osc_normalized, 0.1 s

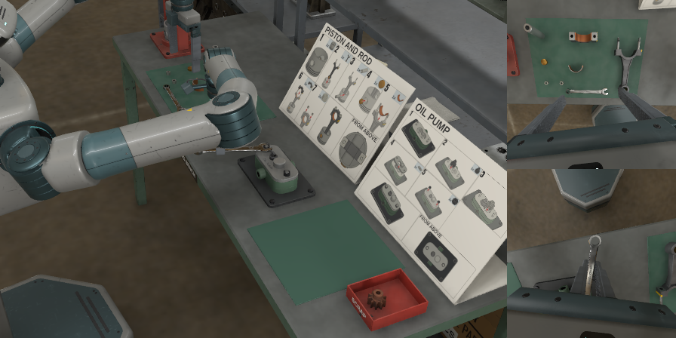R 572 -156 871, -1 -1 -100, 47 88 -2, 17. L 659 195 954, 0 0 -100, 0 -100 0, 128. Base. Camera -192 -1442 1958, 44 65 -61, 84 -55 2

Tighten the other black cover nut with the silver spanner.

[0.033, 0.042, 0.000, -0.001, 0.004, -0.102, 1.00, 0.000, 0.000, 0.000, 0.000, 0.000, 0.000, -1.00, 0.000, 0.000, 0.000]
